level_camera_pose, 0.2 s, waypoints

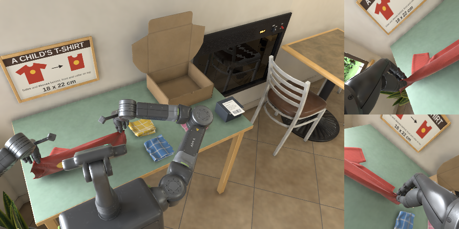R -202 968 854, 3 100 -5, -50 6 87, 0, tips 15 38 125, 21 51 126, 4 50 125, -13 47 122, -28 49 110. L -515 968 674, 4 100 -5, 50 -6 -87, 0, tips 15 -39 125, 22 -52 126, 4 -52 125, -13 -47 122, -27 -49 110. Base. Camera 1157, 3 71 70, 100 -4 0
R450742464503600495450506587000t500500500i500500500m500500500r500500500l500500500 L371742419504600495550494413000t500500500i500500500m500500500r500500500l500500500 B500500500

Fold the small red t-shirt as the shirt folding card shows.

R451742461502600497450504587000t502519493i499490496m500495498 L373742416503600496550495413000t502477491i498513495m500505498 B500501500
